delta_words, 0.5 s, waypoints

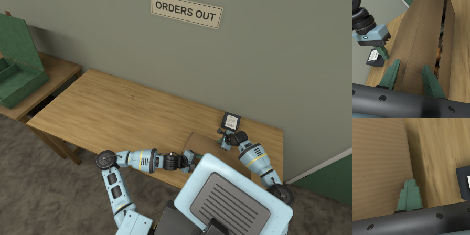R 337 953 544, -21 89 40, 35 -32 88, 0. L 194 898 385, 83 49 26, -24 74 -63, 43. Base. Camera 1071, 5 79 61, 100 -6 0

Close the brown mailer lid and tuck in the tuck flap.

R down 5 near 1 tipnear 1 L right 2 down 4 away 5 tipaway 1 ccw 1 tipright 1 close 1 B501500500
